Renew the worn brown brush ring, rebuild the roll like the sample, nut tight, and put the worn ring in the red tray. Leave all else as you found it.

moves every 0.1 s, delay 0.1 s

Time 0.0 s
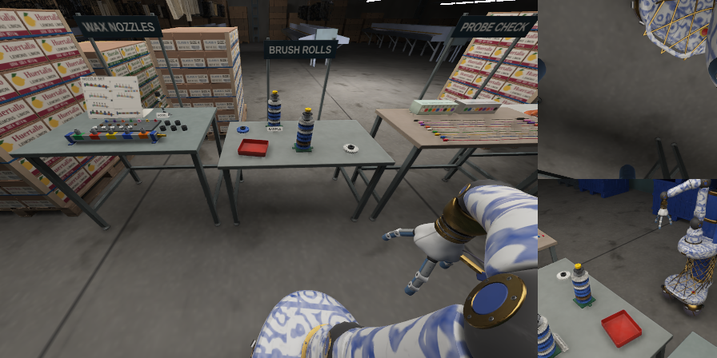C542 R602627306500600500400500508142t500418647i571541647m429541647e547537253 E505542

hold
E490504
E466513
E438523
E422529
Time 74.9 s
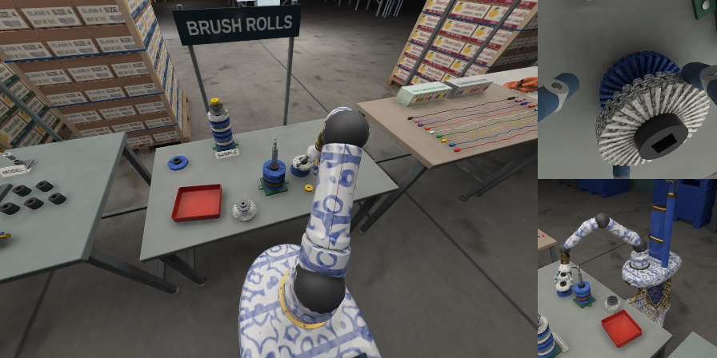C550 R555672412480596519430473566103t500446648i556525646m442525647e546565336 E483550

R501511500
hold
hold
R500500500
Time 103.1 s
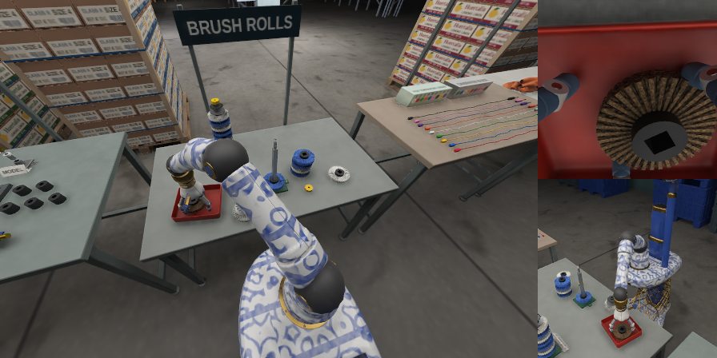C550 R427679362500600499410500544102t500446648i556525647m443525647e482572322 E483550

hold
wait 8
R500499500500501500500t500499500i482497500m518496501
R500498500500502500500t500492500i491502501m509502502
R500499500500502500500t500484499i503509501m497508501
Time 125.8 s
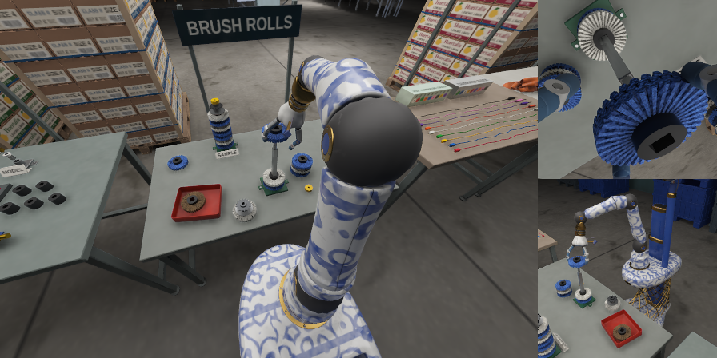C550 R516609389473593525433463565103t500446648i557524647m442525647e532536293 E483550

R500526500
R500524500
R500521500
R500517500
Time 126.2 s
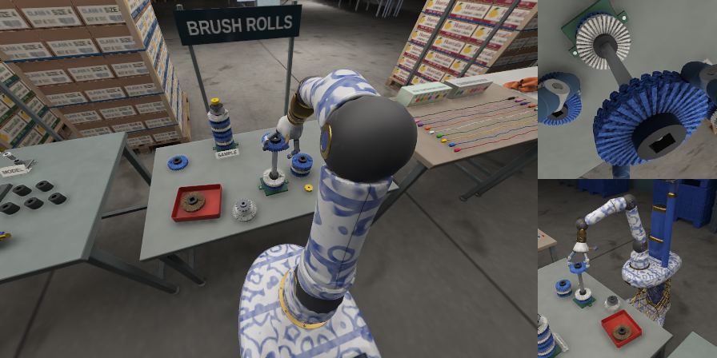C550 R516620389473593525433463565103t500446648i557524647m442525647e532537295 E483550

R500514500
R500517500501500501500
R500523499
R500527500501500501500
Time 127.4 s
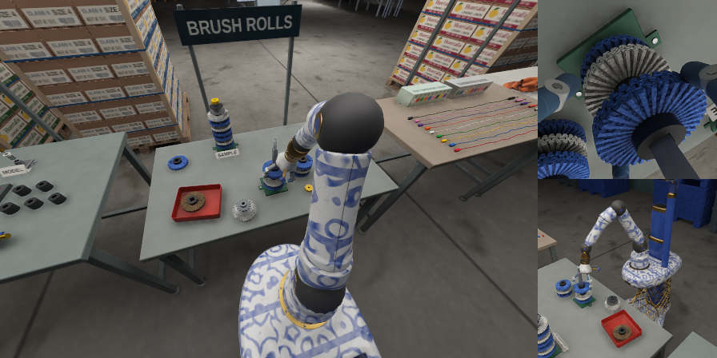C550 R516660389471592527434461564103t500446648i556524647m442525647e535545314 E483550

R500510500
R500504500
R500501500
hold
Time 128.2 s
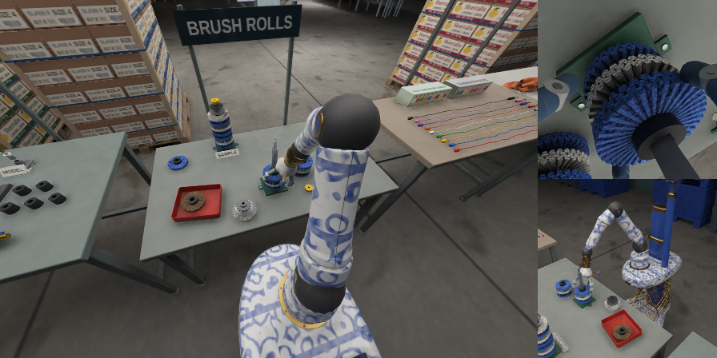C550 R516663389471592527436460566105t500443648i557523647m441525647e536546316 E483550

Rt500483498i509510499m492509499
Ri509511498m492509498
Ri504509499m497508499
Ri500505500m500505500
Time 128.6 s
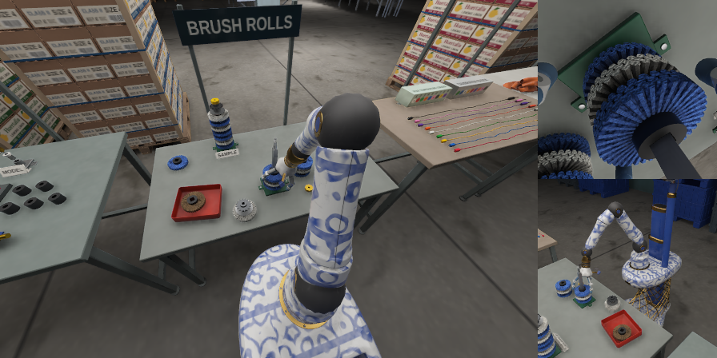C550 R516663389471592527436461566132t500427647i566535646m434535646e536546316 E483550

R500498500
R501491499m501500500
R504483496
R516482489
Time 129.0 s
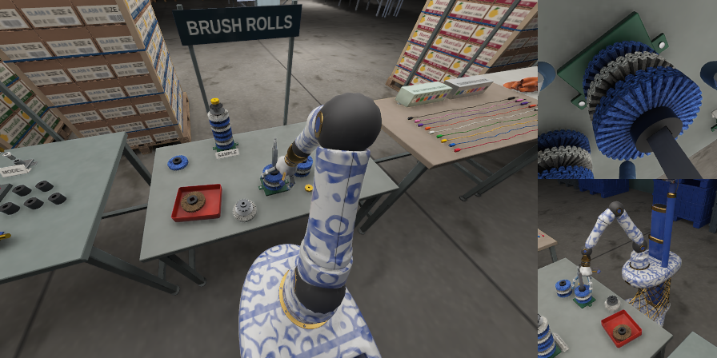C550 R517659388471592527436460566133t500426646i565537647m436537647e535544313 E483550

R529485485
R536490499
R538494517e509505510
R537499529
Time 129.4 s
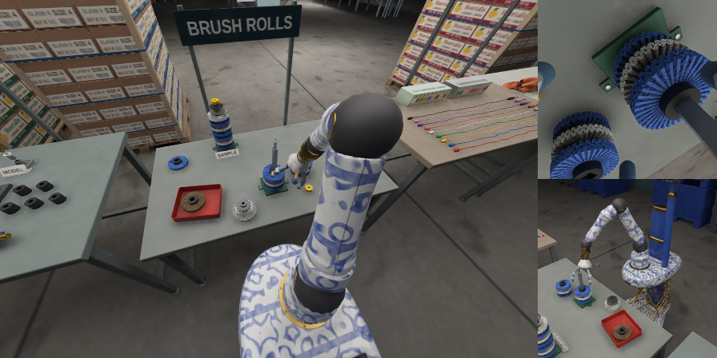C550 R531654388471592527436460566132t500426646i565537647m436537647e539543310 E483550

R535500533
R534500535
R532500535
R529502532
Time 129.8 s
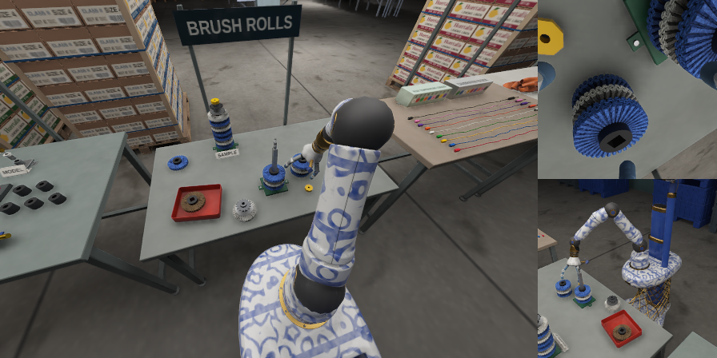C550 R546654403471592526436461566132t500426646i565537647m436537647e545551322 E483550

R524505527500500499500
R517507518498498495500
R510508511496497493500
R504505505497498495500
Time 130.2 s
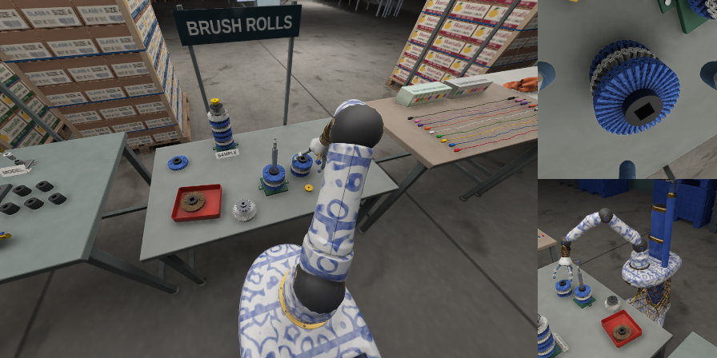C550 R555657412476595521431468565132t500426646i565537647m436537647e547558330 E483550

hold
hold
hold
hold
hold
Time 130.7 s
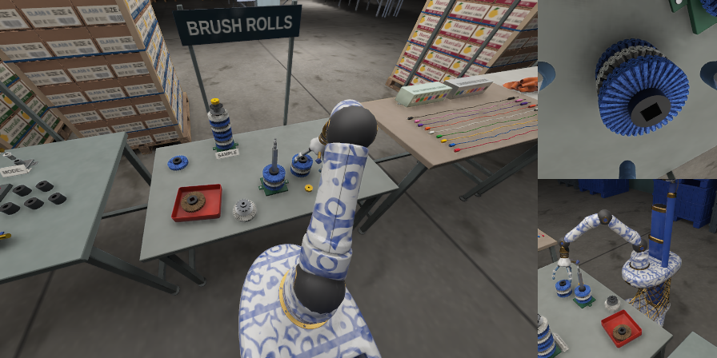C550 R555658412477595521431469565132t500426646i565537647m436537647e546559331 E483550

R499508500500502500500
R499517500500503500500
R499520500500502500500
R500517500
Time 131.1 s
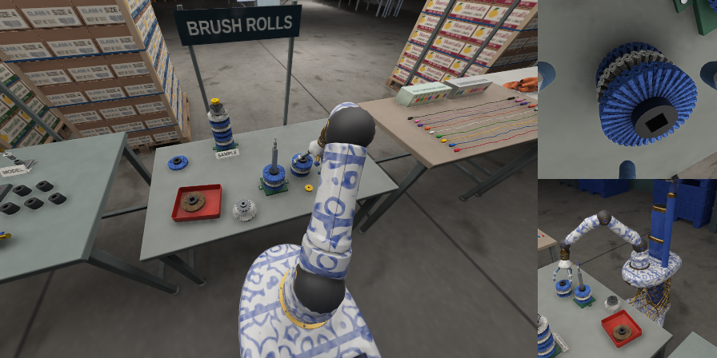C550 R555663412478595522433469567132t500426646i565537647m436537647e547561333 E483550

R500510500
R500503500
hold
hold
R500503500t500503500i498498500m503498500
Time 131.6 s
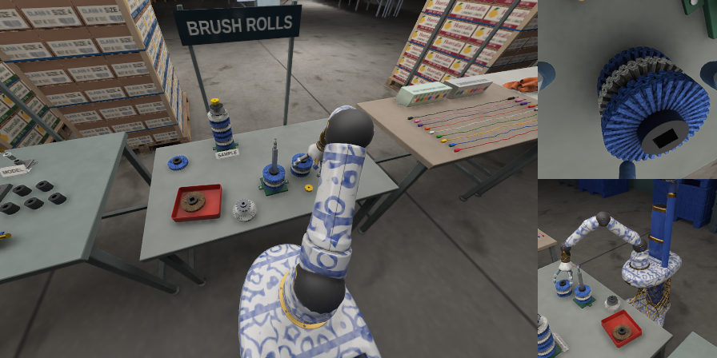C550 R554666412478595522433469567132t500426646i565537647m436537647e547562333 E483550

R500507500t500508500i493496500m507496500
Rt500511500i490494500m511494500
Rt500509500i490494500m510494500
Rt500506500i501501500m499501500
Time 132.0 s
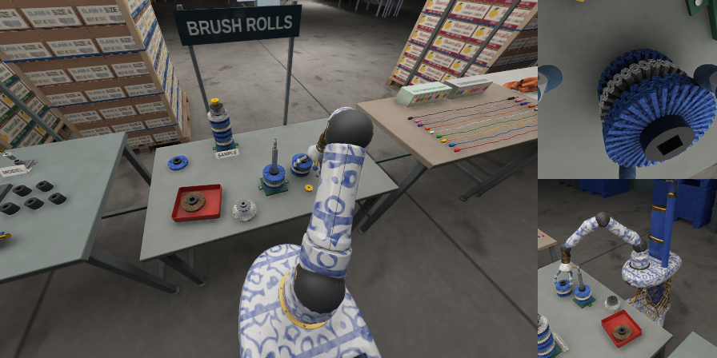C550 R554668412478595522433469567116t500435646i559533646m442533646e547563334 E483550

Ri498501500m502500500
Rt500496501i492498501m508497501
Rt500500501i485492501m515492501
Rt500507501i478489501m522489501
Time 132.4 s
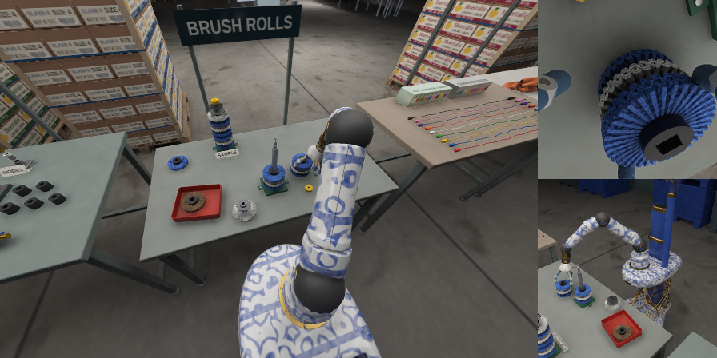C550 R554668412478595522433469567115t500437647i559532646m442531646e547563334 E483550

Rt500509501i478490501
hold
R500500500
R500493500m521494500
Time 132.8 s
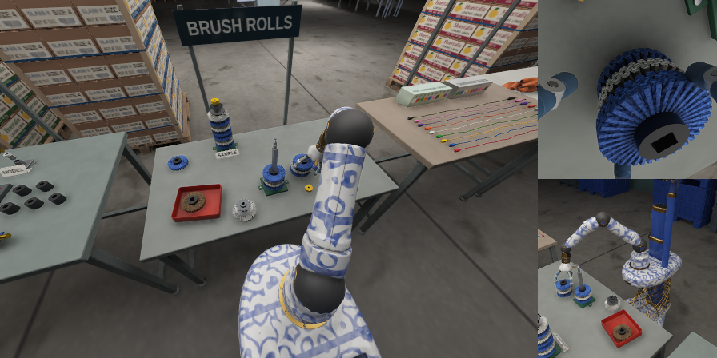C550 R554668412478595522433469567105t500445648i558528647m443527647e548562334 E483550

R500482500
R500468500
R500458500
R500451500
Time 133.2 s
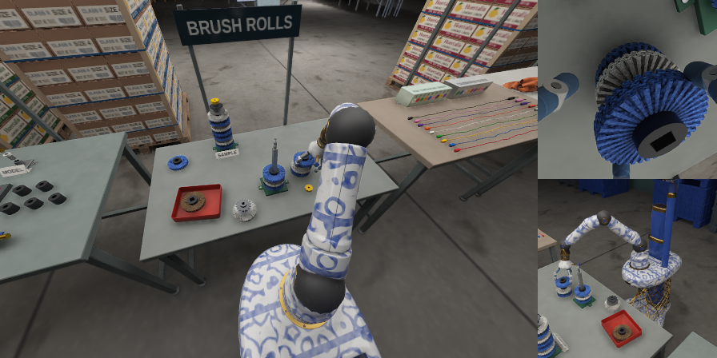C550 R555655412478595522433469568104t500445648i558526647m443525647e546558330 E483550

R500448500501499501500
R500447500
R500446500
R498448499
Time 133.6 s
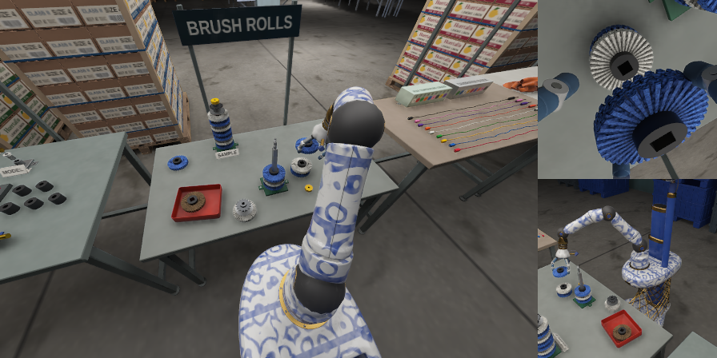C550 R554635412477595523433468567104t500445648i558526647m443525647e544551323 E483550

R497448498500499501500
R492449495
R485453490501499501500
R473467483
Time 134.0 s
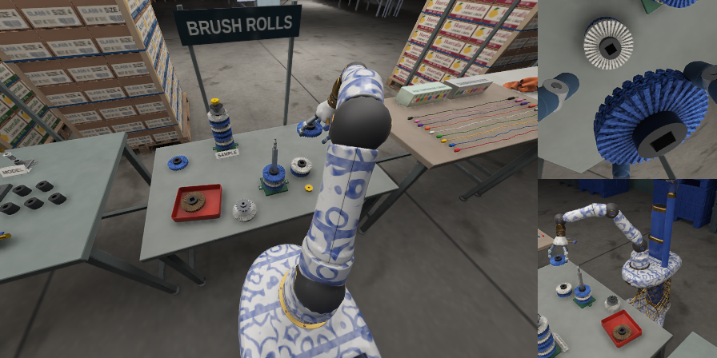C550 R551609409476594523432467566104t500445648i558526647m443525647e542547317 E483550

R463482477
R456493474500499501500
R455499472
R456502472
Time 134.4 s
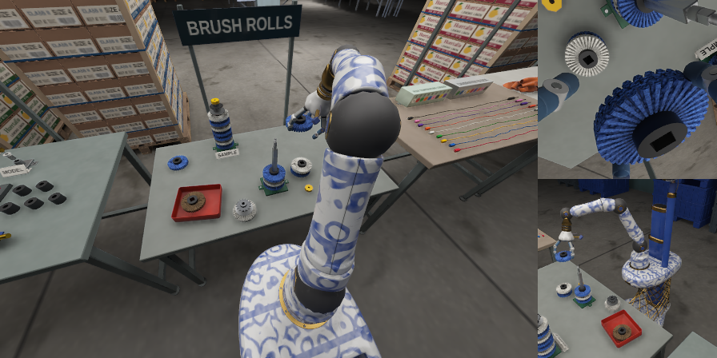C550 R535605400475594524432466565104t500445648i558526647m443525647e536540303 E483550

R459501474500499501500
R467501479
R477500485
R488500492
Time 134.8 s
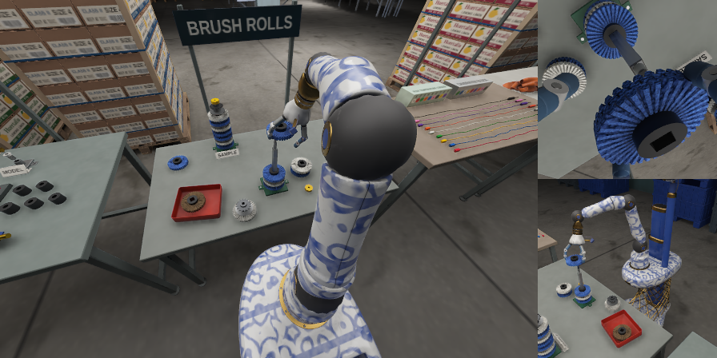C550 R518605389475594524432465564104t500445648i558526647m443525647e532537293 E483550

hold
hold
hold
hold
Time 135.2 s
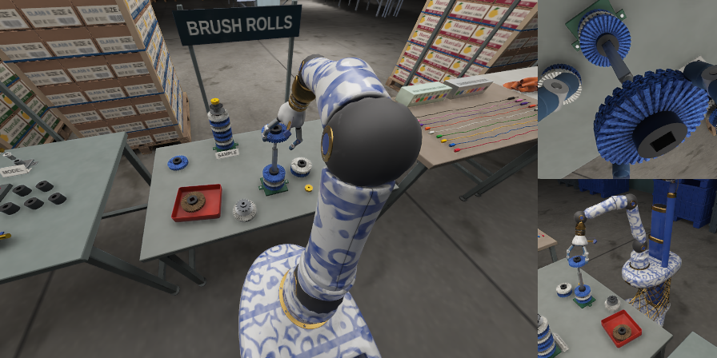C550 R517605388474594524432465564104t500445648i558526647m443525647e532536292 E483550

R500509502501498501500
R500519503502496502500
R500525502
R500526500
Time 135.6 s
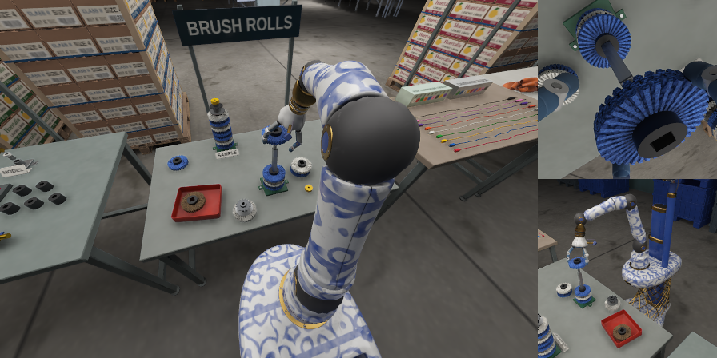C550 R517613389472593524430463561104t500445648i558526647m443525647e533537294 E483550

R499524500
R500521500
R500517499
R500514499
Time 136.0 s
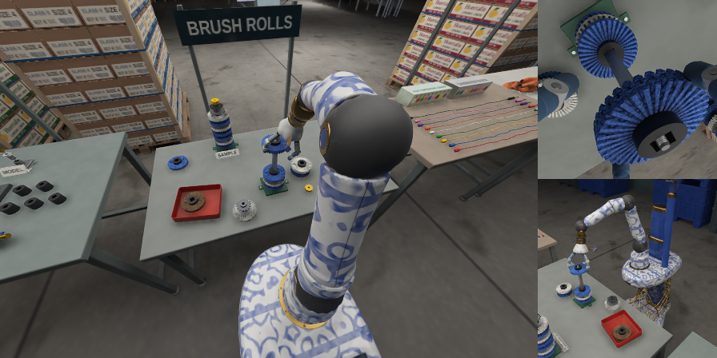C550 R517621389472593524430463561104t500445648i558526647m443525647e533538297 E483550

R500519500501500501500
R500525500
R501530500501500501500
R501534500
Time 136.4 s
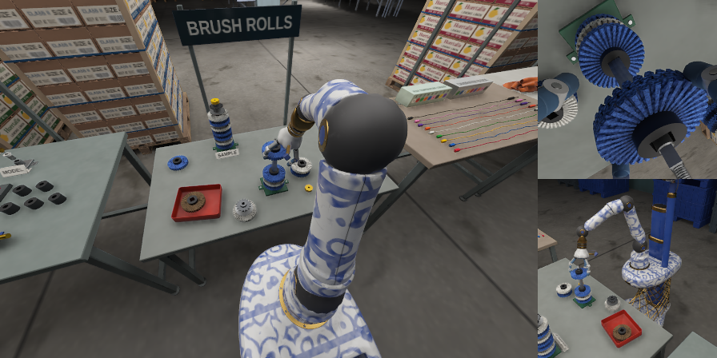C550 R517633389471592525431461561104t500445648i558526647m443524647e533539300 E483550

R500538500
R500540500
R500535499e499508518
R500527499
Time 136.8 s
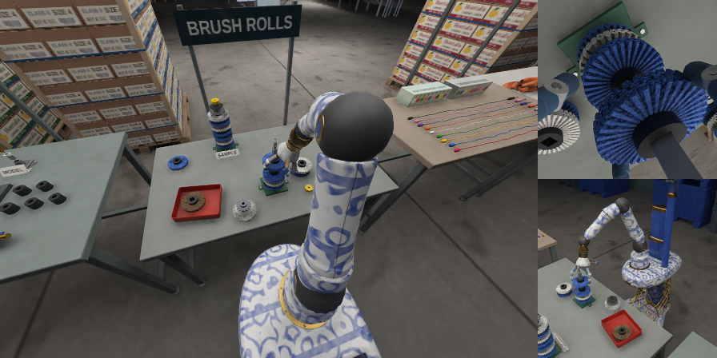C550 R517648389470592525431461561104t500445648i558526647m443524647e533542309 E483550

R500518500
R500511500
R500505499
hold
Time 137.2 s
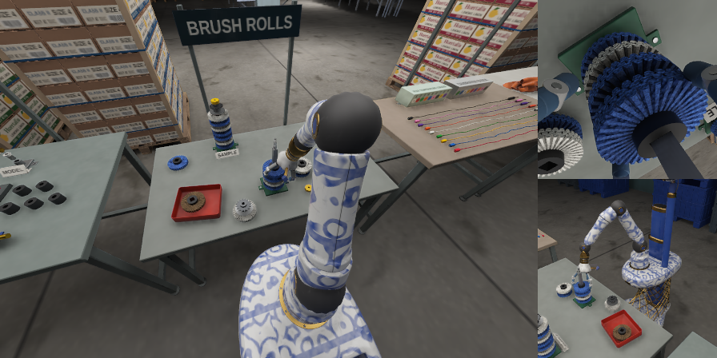C550 R517655389470592526431461561104t500445648i558526647m443524646e534544312 E483550

hold
R500500500500501500500i481493500m521495500
R500499500499502501500t500496500i486499501m514499501
Rt500487500i497506502m502506502
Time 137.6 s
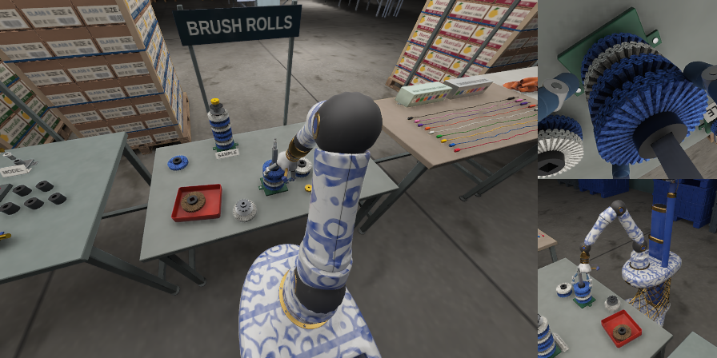C550 R517655389470592526432460562104t500445648i558525647m443524646e534544312 E483550

Rt500482498i505511500m493511500
Rt500486498i507509499m493511499
Ri506509499m493509499
Ri503504499m497504499
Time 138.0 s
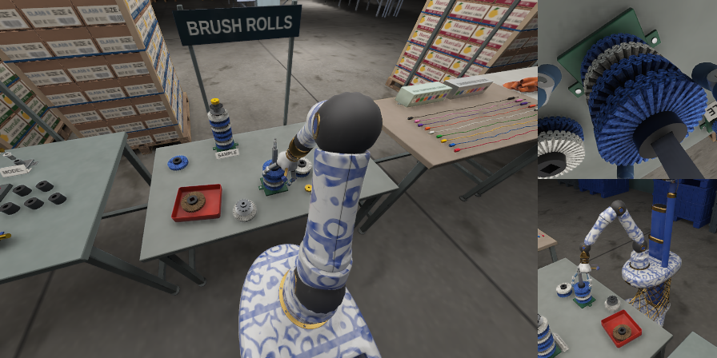C550 R517655389470592526433460562128t500428647i563535647m437535647e534544312 E483550

R500498500t500499500i500501500m500501500
R501491499m501499500
R504483496
R515482489
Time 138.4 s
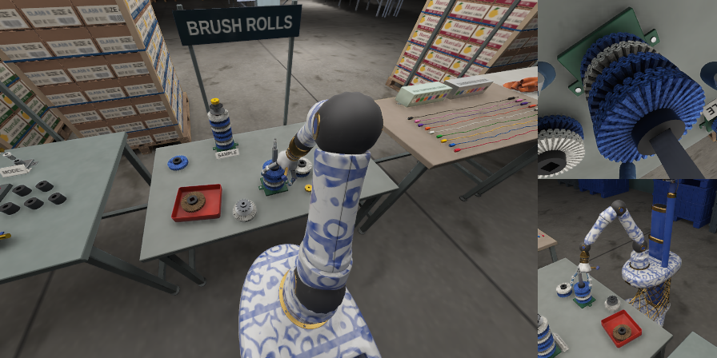C550 R517651388470592526433460562132t500426647i564538647m436537646e534542309 E483550

R528485486
R536490499
R538495517
R537499529
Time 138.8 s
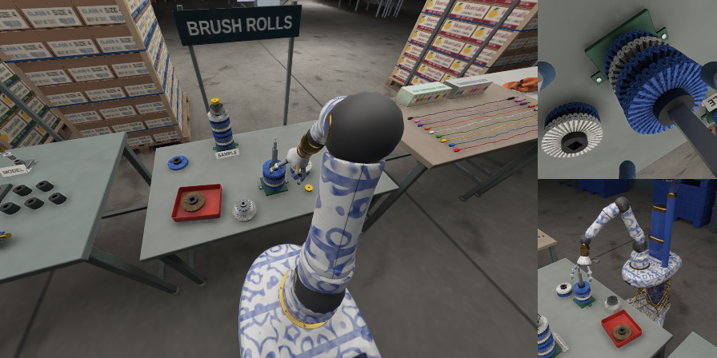C550 R529647387470592526433460562132t500426647i564537647m436537646e538542307 E483550

R535499534
R533500535
R532502534
R529512531500501499500
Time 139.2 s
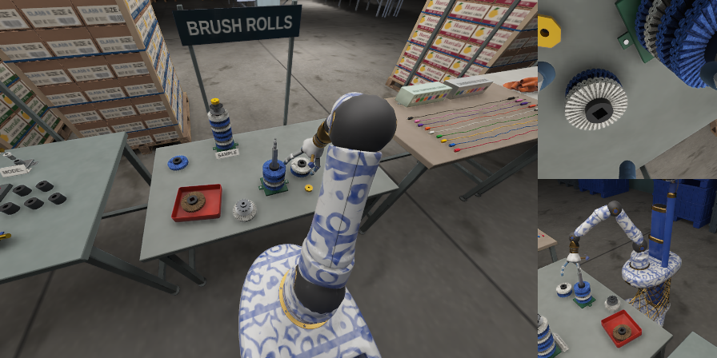C550 R547647403470592525432461562132t500426647i564537647m436537646e544550320 E483550

R524523526500501498500
R516531518498501495500
R508534510496501493500
R502529504496501493500
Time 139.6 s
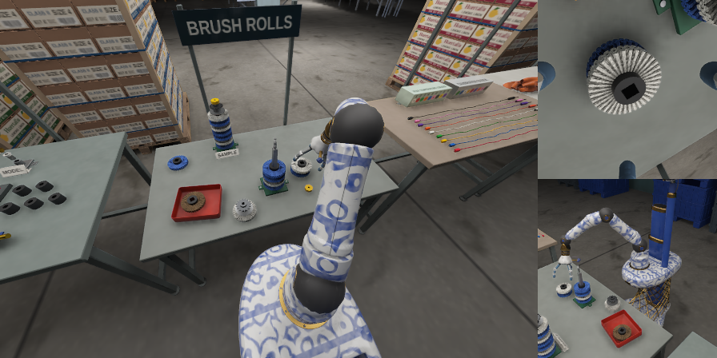C550 R554657411474594522431466564132t500426647i564537647m436537646e546560331 E483550

R501520501497501495500
R499510499498500497500
hold
hold
